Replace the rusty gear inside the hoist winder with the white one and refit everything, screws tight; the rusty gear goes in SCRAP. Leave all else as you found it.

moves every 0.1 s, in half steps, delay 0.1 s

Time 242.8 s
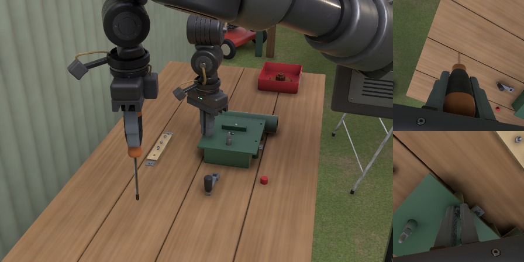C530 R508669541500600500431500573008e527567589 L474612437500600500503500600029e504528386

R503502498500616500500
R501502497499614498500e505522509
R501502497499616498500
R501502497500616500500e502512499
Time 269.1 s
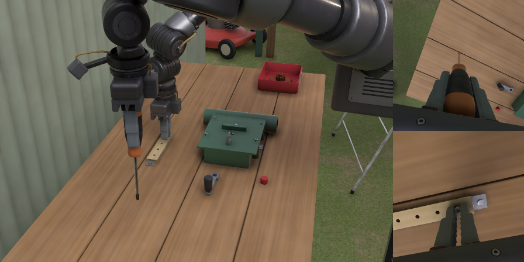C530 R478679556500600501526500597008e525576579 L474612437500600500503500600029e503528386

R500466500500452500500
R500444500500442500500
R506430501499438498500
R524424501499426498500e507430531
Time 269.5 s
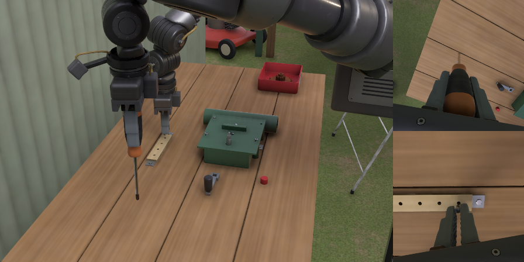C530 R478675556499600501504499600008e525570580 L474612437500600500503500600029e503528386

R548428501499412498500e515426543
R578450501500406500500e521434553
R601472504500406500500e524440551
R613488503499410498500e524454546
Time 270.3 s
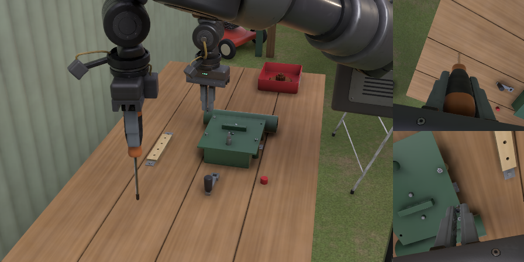C530 R512657556499600500404499529008e533548599 L474612437500600500503500600029e503528386

R614504502502414499500
R612510502500412500500
R604516501499412498500
R575526500501424497500
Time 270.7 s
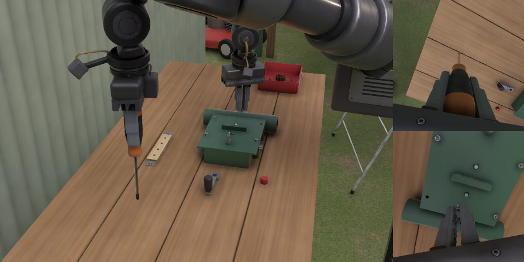C530 R536658557499600500406499466008e535551605 L474612437500600500503500600029e503528386

R545532500500444500500e498556508
R519522500500470500500e501546509
hold
hold
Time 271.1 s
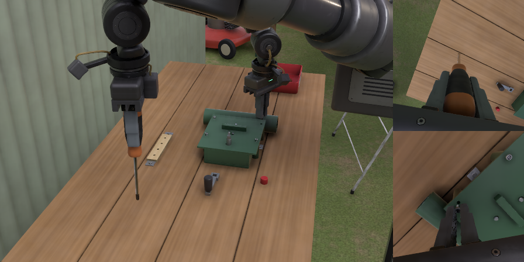C530 R547663557500600500428500431008e535560606 L474612437500600500503500600029e503528386

R500500500
hold
R500502500
R501508502
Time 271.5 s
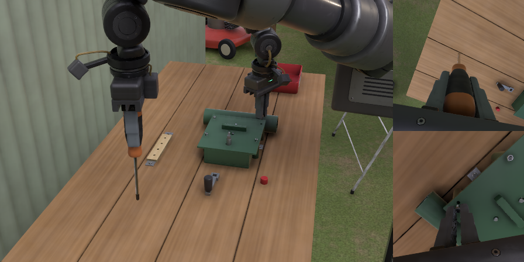C530 R547663557500600500428500430008e535560606 L474612437500600500503500600029e503528386

R501516502
R500518500
R500516500
hold
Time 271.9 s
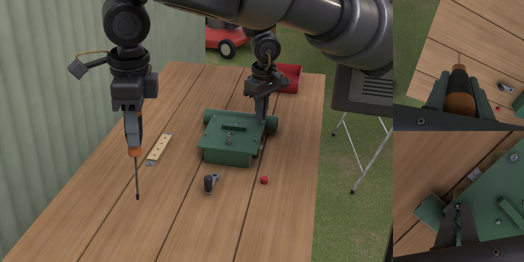C530 R547666557500600500428500430008e535563607 L474612437500600500503500600029e503528386

hold
R500500500
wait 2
R500502500
R500506500
R500508500
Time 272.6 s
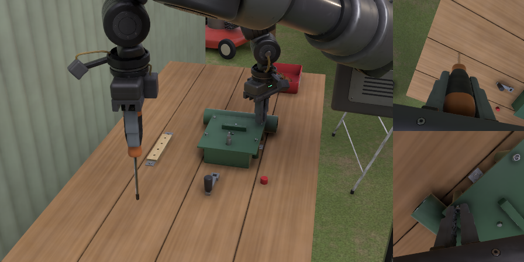C530 R547667557500600500428500430008e535564607 L474612437500600500503500600029e503528386

R500508500500508500500
R501504502500546500500
R503502501500588500500
R503502501500610500500e498502501
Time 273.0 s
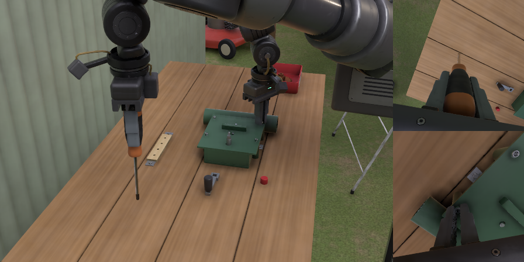C530 R547669557500600500424500435008e535566607 L474612437500600500503500600029e503528386

R503502501500614500500
R503502501500616500500
R504502500500614500500e498500497
R503502498500616500500
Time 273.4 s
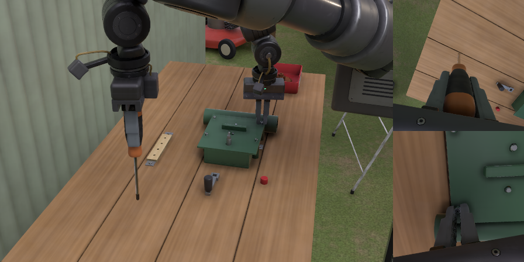C530 R547669557500600500402500518008e535566607 L474612437500600500503500600029e503528386

R503502498500616500500
R502502499500614500500
R501502497500614500500e496500493
R501502497500614500500
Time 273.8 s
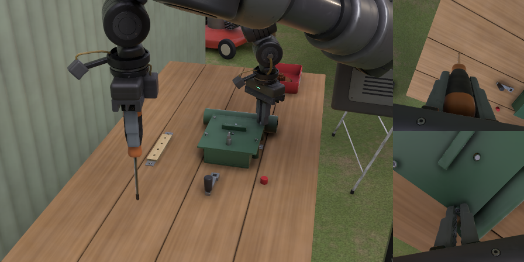C530 R548669557500600500448500585008e535566607 L474612437500600500503500600029e503527386

R501502497500614500500
R501502497500614500500e497502495
R499502498500614500500
R499502498500614500500
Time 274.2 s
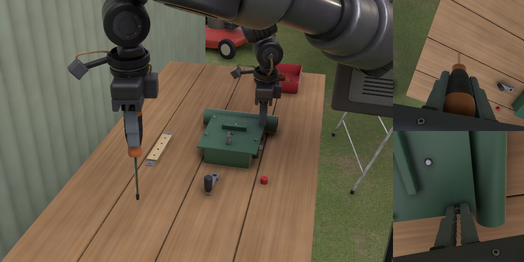C530 R548669556500600500528500596008e534566605 L474612437500600500503500600029e503527386

R499502498500616500500e498502497
R497502499500616500500
R497502499500614500500e498498497
R497502499500614500500
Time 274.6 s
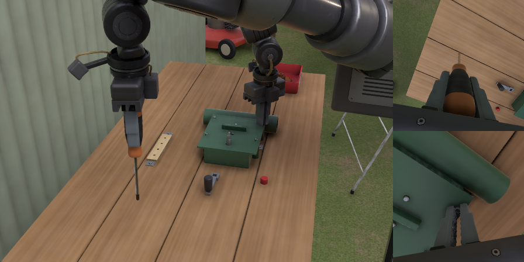C530 R548669556500600500590500543008e534566605 L474612437500600500503500600029e503528386

R497502499500614500500
R498502501500614500500e499502503
R498502501498606501500
R498502501500568500500
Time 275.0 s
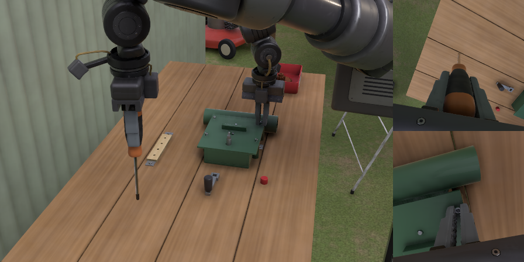C530 R547669555500600500593500463008e534566605 L474612437500600500503500600029e503528386

R500502500500526500500
R500502500
hold
R500502500500500500512
hold
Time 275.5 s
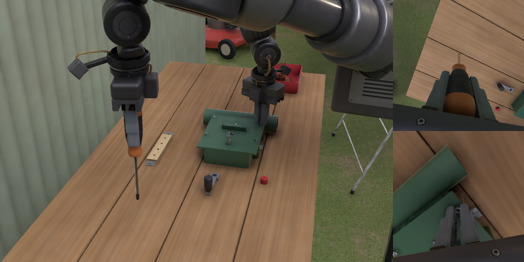C530 R547669556500600500577500436008e534566605 L474612437500600500503500600029e504528386

hold
hold
R500496500
R500476500498498501500
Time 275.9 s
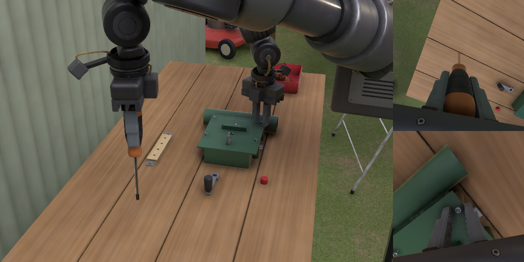C530 R547669556500600500577500436020e534566605 L474612437500600500503500600029e504528386

R493452500498492504534
R462442495493472511500e513442518
R429446492488450522500
R405460491484434531500
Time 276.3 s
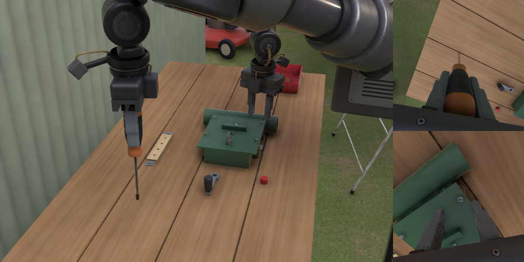C530 R545662555498600499580501440041e535558607 L474612437500600500503500600029e503528386

R396474491483422537500
R404482493486420542500e560526578
R415482496489420547500e561534573
R431480495494424551500e561538565
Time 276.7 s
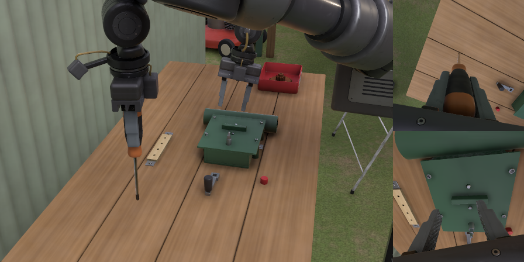C530 R523654553478595479597521492054e546559622 L474612437500600500503500600029e503528386

R444480497496428554500e566544565
R458480497500434557500e568548557
R468480498502438560500e569550551
R480482498506442560500
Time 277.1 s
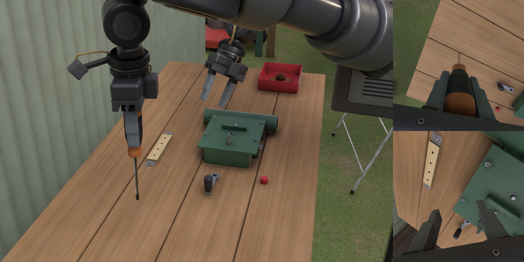C530 R511650552460583460575555538054e558567634 L474612437500600500503499600029e503528386

R489482497508446559500
R495480496509452560500
R498480497510456562500
R500482500513460563500
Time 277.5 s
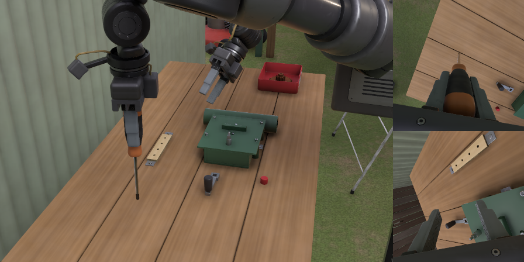C530 R507646552447565446526574562054e572576642 L474612437500600500503500600029e503528386

R498482504514466562500e546538514
R496482505516470563500e540532511
R493482507516472563500
R490482511516476561500
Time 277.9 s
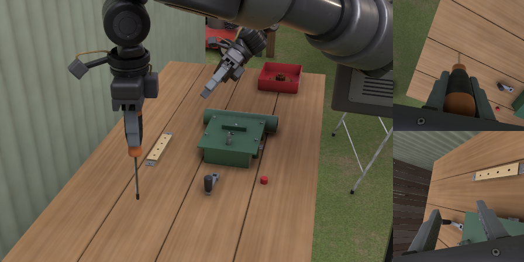C530 R507642552437545436476567570054e582585645 L474612437500600500503500600029e503528386

R488482515518480559500
R488482519518484559500
R489484521520486558500
R489484521516490556500
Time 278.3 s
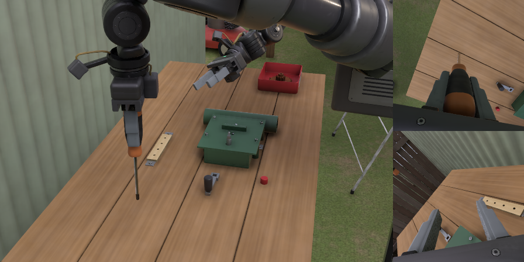C530 R504639555433527431444543571054e587591646 L474612437500600500503500600029e503528386

R491482520512492554500e506522494
R495486515507494545500e501520494
R497490511505496535500
R499494506502498518500
